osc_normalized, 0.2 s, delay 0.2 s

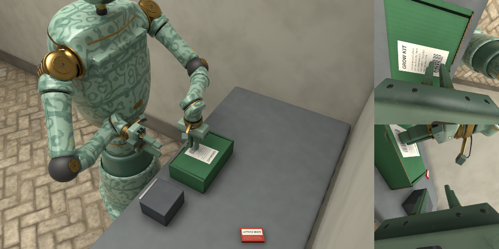R 362 -160 935, 99 -3 -13, 13 0 99, 40. L 440 -31 877, 0 0 -100, -100 3 0, 15. Base. Camera 855 -723 1744, -39 62 -68, 86 51 -3

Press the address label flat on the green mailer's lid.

[0.000, 0.000, 0.000, 0.000, 0.000, 0.000, 0.27, 0.026, 0.004, 0.307, -0.001, -0.004, 0.001, -0.28, 0.000, 0.000, 0.000]
